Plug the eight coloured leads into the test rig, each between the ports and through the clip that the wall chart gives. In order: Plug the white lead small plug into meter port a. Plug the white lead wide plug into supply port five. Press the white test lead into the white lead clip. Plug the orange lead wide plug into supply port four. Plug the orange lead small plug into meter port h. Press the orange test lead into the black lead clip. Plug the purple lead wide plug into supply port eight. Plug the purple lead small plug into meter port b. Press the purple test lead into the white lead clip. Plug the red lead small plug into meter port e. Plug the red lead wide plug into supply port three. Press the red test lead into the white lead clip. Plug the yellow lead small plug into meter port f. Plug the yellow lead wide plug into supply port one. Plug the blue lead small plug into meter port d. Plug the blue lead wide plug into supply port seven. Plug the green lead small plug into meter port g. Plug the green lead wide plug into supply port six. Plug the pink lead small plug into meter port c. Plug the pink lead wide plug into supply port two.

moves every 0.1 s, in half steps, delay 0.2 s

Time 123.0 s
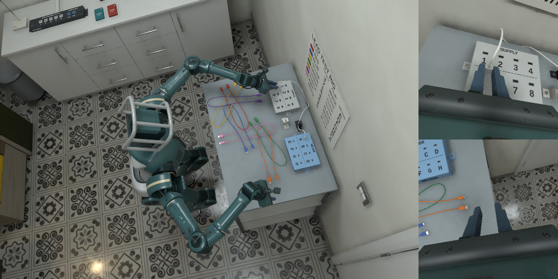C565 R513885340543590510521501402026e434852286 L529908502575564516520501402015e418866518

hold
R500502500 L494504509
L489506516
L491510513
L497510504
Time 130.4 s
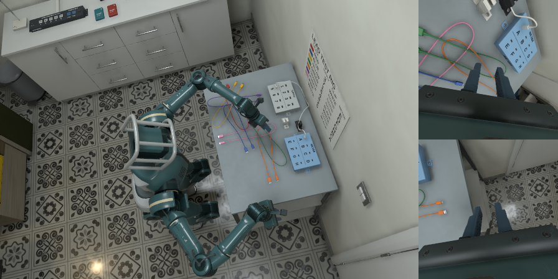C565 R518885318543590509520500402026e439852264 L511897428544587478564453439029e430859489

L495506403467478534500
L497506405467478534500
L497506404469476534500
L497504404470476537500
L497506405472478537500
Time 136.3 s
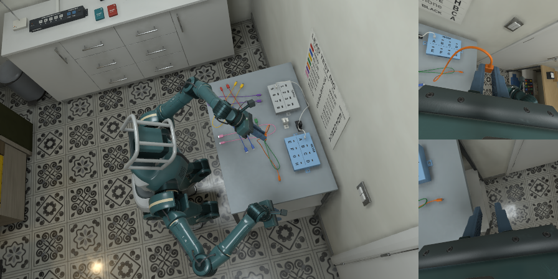C565 R518885318543590509520500402026e439852264 L506812387573563473499461408015e430818453

L478400540543516470500
L475404544545516470500
L474408548545514470500
L472414549544514472500
L472424549546512473500
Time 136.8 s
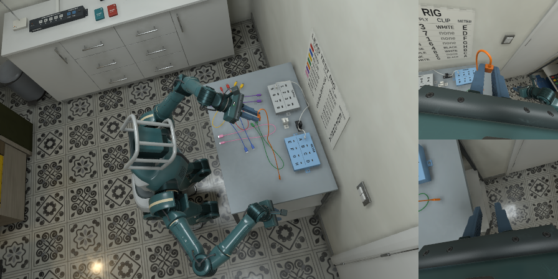C565 R518885318543590509520500402026e439852264 L501786397585550482478502402015e421808451

L470434549544510474500
L472448545539508479500
L473460542530506484500
L478472536521502488500
L481478531512500492500
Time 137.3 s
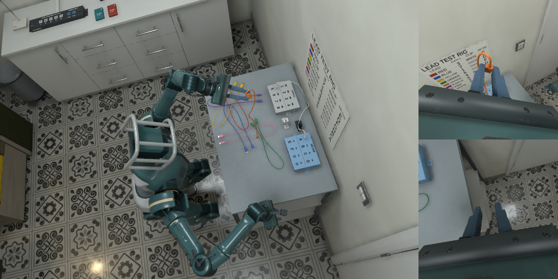C565 R518885318543590509520500402026e439852264 L493767409593536490474544414015e413803455

L486486520
L491492513
L497498505
hold
hold
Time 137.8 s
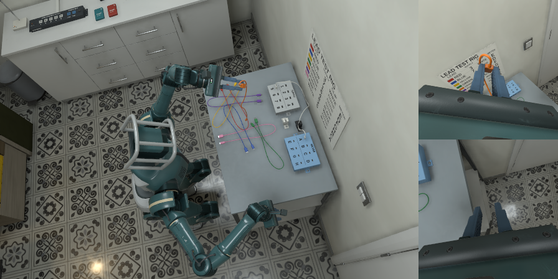C565 R518885318543590509520500402026e439852264 L488762416595531492476555420015e409802459

hold
hold
hold
hold
hold
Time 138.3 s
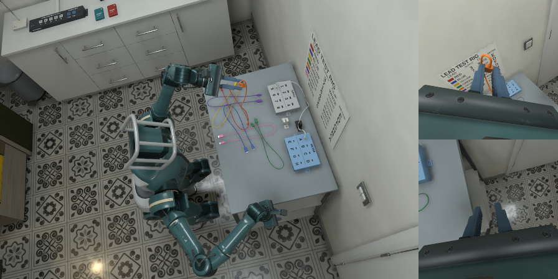C565 R518885318543590509520500402026e439852264 L488762416595531492476554420015e409802460

hold
hold
hold
hold
hold
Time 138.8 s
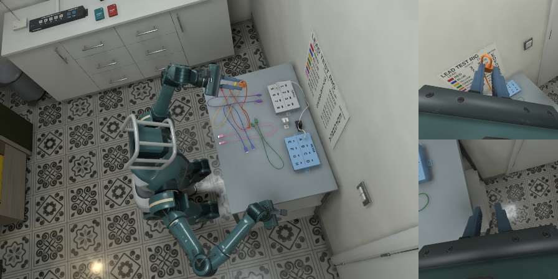C565 R518885318543590509520500402026e439852264 L488762416595531492476554420015e409802460

hold
hold
hold
hold
hold
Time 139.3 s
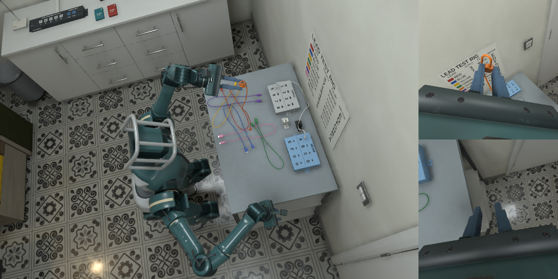C565 R518885318543590509520500402026e439852264 L488762416595531492476554420015e409802460

hold
hold
hold
hold
hold
